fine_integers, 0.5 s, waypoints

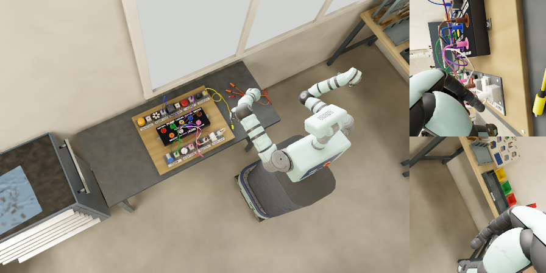R 270 -518 1060, -25 -4 -97, 17 -99 0, 11, tips 13 23 104, 13 55 105, 5 37 62. L 438 217 914, -63 31 -72, -44 -90 0, 10, tips 13 -23 104, 13 -56 105, 5 -36 62. Base. Camera -66 854 2694, 26 -22 -94, -47 -88 7
26988,-51831,106011,30818,2570,-4019,1057,1301,2272,10421,1308,5526,10494,548,3652,6221,43809,21693,91410,-26924,6171,10916,1023,1293,-2332,10394,1298,-5615,10520,529,-3614,6188,0,0,0

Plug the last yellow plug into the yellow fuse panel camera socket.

26974,-51831,106022,30814,2565,-4022,1054,1271,2290,10401,1255,5594,10470,545,3664,6225,43669,21781,82959,-27315,4804,11745,1073,1278,-2315,10395,1288,-5605,10518,525,-3624,6207,0,-4,-1
